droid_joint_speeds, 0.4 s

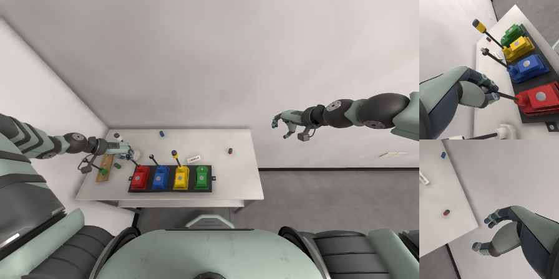R joints 168 48 6 126 23 -7 -53, 450 -270 1131, 0 0 -100, 91 42 0, 43, tips 13 11 104, 20 67 106, 6 67 105, -8 34 55. L joints 133 34 -31 103 -44 -27 -92, 409 363 983, 1 1 -100, -43 90 0, 0, tips 13 -32 104, 20 -46 106, 5 -40 105, -8 -35 49. Torso joints 834. Base. Head 0 56. Camera 125 1 1555, 56 0 -83, 0 -100 0

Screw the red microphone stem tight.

[0.01, 0.01, -0.01, 0.01, 0.00, 0.01, 0.00, 0.46, 0.000, 0.000, 0.000, 0.000, 0.000, 0.000, 0.000, 0.000, 0.000, 0.000, 0.000, 0.000, -0.58, -0.33, 0.14, -0.87, -0.55, -1.18, -0.82, 0.99, 0.000, 0.000, 0.000, 0.001, -0.003, 0.000, 0.002, -0.002, -0.001, 0.000, 0.000, 0.000, 0.003, 0.000, 0.000, 0.000, 0.00, 0.00]
